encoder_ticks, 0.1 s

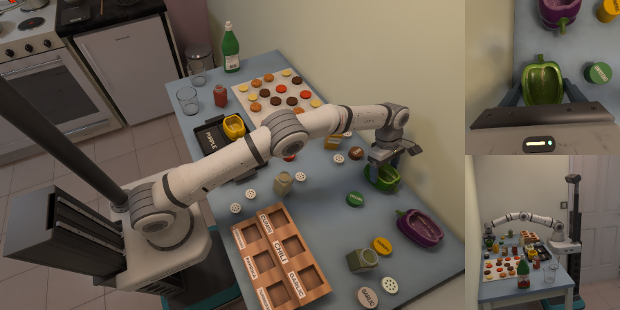R joints 2 64 45 -26 69 90, 808 -122 52, 4 -41 -91, -99 -12 0, 84. Torso joints 605. Base. Camera 215 -316 787, 15 54 -83, 93 -37 -7
2076,2780,2558,1755,2834,3070,84,605,0,0,2048

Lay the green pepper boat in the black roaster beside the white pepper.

2075,2766,2560,1757,2845,3065,82,605,0,0,2048
